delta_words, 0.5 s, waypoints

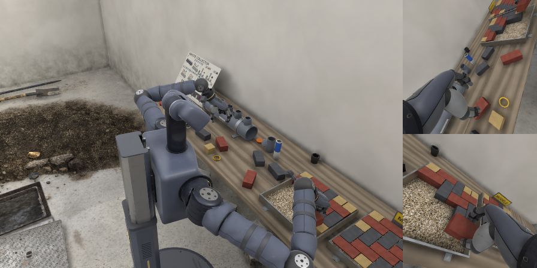R 473 970 865, 0 100 0, 91 0 42, 42, tips 15 18 124, 24 75 125, 6 75 125, -10 43 56, -22 42 51. L 117 866 1393, 0 100 0, -100 0 7, 54, tips 15 -12 125, 24 -81 126, 6 -81 126, -10 -40 66, -21 -39 59. Base. Camera 1875, 1 56 83, 100 -2 0

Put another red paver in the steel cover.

R left 10 down 24 near 19 ccw 9 close 15t504539487i497480495m499480493r500500500l500500500 L right 0 close 1t500500500i500499500m500500500r500500500l500500500 B500500500
